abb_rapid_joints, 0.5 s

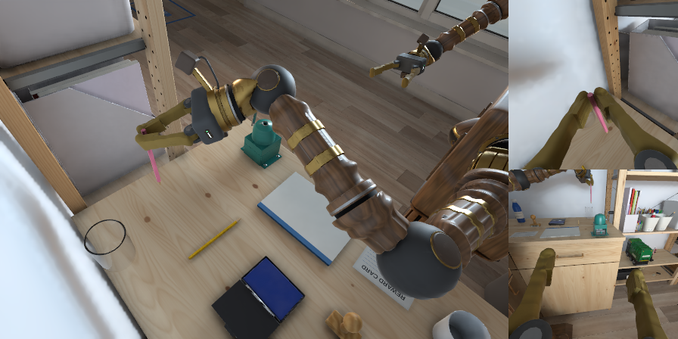R joints 130 45 30 124 61 -36 44, 405 -58 119, 13 98 -14, 95 -16 -25, 100. L joints 156 80 41 92 40 74 65, 485 696 261, 52 76 -38, 82 -57 0, 5. Torso joints 213. Camera 142 822 596, 42 -48 -77, -69 -72 8
T_ROB_R: MoveAbsJ [129.7,45.1,30.1,123.6,61.1,-36.0,43.5], vmax, fine, tool0;
T_ROB_R: g_MoveTo 100.0;
T_ROB_L: MoveAbsJ [156.2,80.1,40.9,92.3,39.7,73.5,65.5], vmax, fine, tool0;
T_ROB_L: g_MoveTo 5.0;
Set_torso [212.8];

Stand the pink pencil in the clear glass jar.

T_ROB_L: MoveAbsJ [152.6,79.8,39.8,71.8,44.6,55.3,54.8], vmax, fine, tool0;
T_ROB_L: g_MoveTo 0.0;
